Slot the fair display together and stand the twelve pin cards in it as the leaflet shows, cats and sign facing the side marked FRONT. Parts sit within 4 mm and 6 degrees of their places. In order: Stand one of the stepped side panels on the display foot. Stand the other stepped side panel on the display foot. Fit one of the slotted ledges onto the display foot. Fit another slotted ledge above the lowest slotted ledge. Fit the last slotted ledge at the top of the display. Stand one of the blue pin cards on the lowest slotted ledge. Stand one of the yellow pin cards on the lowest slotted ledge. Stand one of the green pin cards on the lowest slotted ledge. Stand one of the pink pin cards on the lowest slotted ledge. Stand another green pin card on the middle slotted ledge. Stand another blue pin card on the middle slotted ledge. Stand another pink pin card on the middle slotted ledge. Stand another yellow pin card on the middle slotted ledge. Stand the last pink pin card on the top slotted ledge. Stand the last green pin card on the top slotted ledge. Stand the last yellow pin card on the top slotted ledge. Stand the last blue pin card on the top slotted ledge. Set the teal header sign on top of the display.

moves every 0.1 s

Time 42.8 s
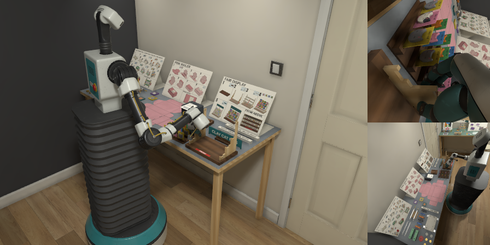C528 R522732657536582544429494570018t515530624i524564626m506564625r490542563l478540558e460691575

hold
Rr500499501l501500501
R497495499r500499501
R495488495r500499501
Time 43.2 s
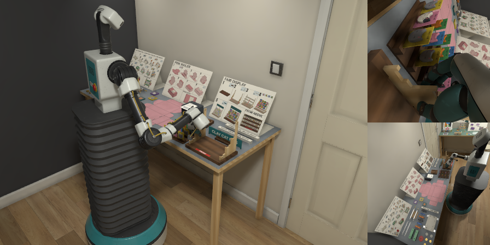C528 R522732657536582544429493570018t515530624i524564626m506564625r490540565l479540559e460690574

R492476493500502501500t500493500i500507500m500507500l500499501
R492463492499505503500
R489461506498507505500t500494500
R487468529497509507500m500502500
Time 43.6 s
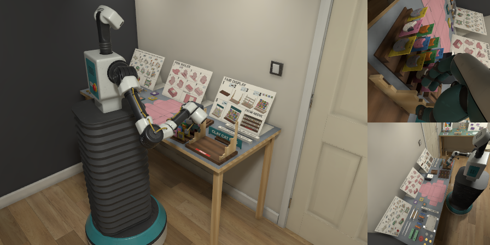C528 R519721654536584541433492574031t515524624i524570626m506570625r490540566l479539560e463681564

R487480547496511508500
R492486554496513508500
R498490554495513508500
R507492553495514509500
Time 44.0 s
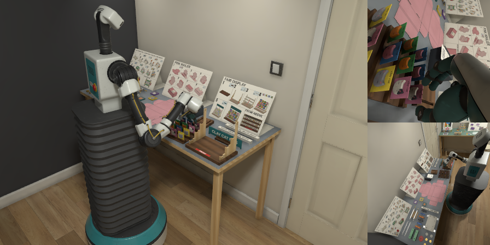C528 R516715672532589532446490584033t515523624i524571626m506571625r490540566l479539560e457700593

R513493554495515510500
R516493554495516511500
R517493553495516510500
R517493550495515509500
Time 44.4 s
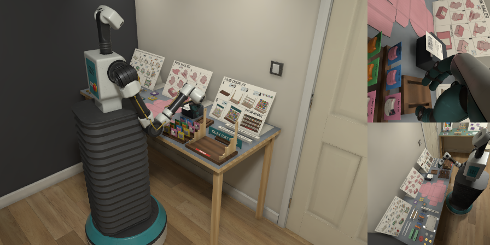C528 R522713692524595520466489594033t515523624i524571626m506571625r490540566l479539560e457702630

R515494545495513508500
R511495534496510506500
R507496522498507504500
R503497510
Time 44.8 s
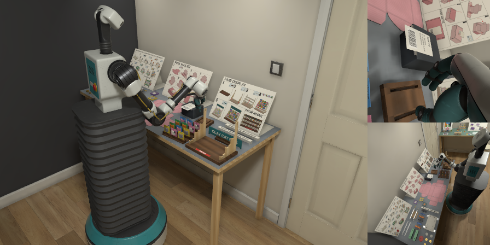C528 R526712706517598512481492598033t515523624i524571626m506571625r490540566l479539560e460695647

R500498503500501500500
hold
hold
hold
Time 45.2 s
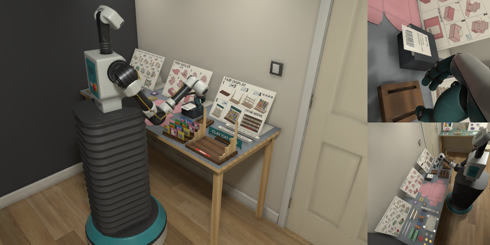C528 R527712707517598512482492598033t515523624i524571626m506571625r490540566l479539560e460695648

R499499501 B499502504
B498506512
R498498501 B496512523
B493518534
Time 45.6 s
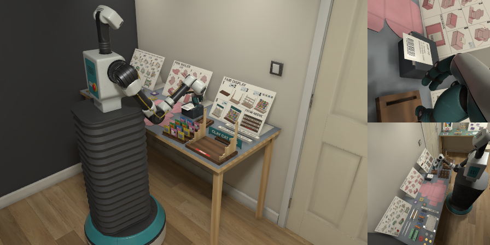C528 R523712712516598512478491597033t515523624i524571626m506571625r490540566l479539560e458695651

B491523544
B489528553
B487532561
B485535568
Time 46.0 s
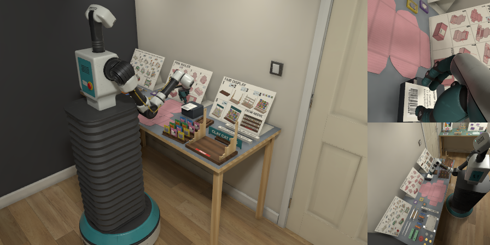C528 R498712741514598515462492592033t515523624i524571626m506571625r490540566l479539560e447695667

B483537574
B482540578
B482542581
B482542582
